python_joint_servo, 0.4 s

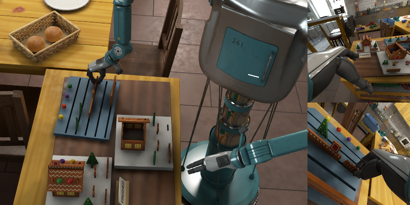R joints 31 78 -100 91 3 -46 149, 221 -586 52, 0 0 -100, 41 -91 0, 1, tips 15 40 125, 21 56 126, 4 56 125. L joints 61 31 -77 78 94 -41 3, 499 45 242, -30 -40 -87, -79 61 -1, 96, tips 15 12 123, 21 -106 124, 4 -106 125. Torso joints 442. Base. Camera 1497 279 1624, -61 -28 -74, -49 87 8
right.servo_j([0.545, 1.357, -1.747, 1.583, 0.061, -0.806, 2.606])
right.gripper.move(0.001)
right.move_thumb(0.015, 0.040, 0.125)
right.move_index(0.021, 0.056, 0.126)
right.move_middle(0.004, 0.056, 0.125)
left.servo_j([1.073, 0.545, -1.337, 1.356, 1.636, -0.721, 0.045])
left.gripper.move(0.096)
left.move_thumb(0.015, 0.012, 0.123)
left.move_index(0.021, -0.106, 0.124)
left.move_middle(0.004, -0.106, 0.125)
torso.move(0.442)
base.move(0.000, 0.000, 0.000)

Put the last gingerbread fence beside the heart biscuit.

right.servo_j([0.584, 1.484, -1.710, 1.797, 0.115, -0.900, 2.516])
right.gripper.move(0.000)
right.move_thumb(0.016, 0.051, 0.121)
right.move_index(0.020, 0.047, 0.123)
right.move_middle(0.004, 0.053, 0.124)
left.servo_j([1.072, 0.545, -1.337, 1.356, 1.636, -0.721, 0.044])
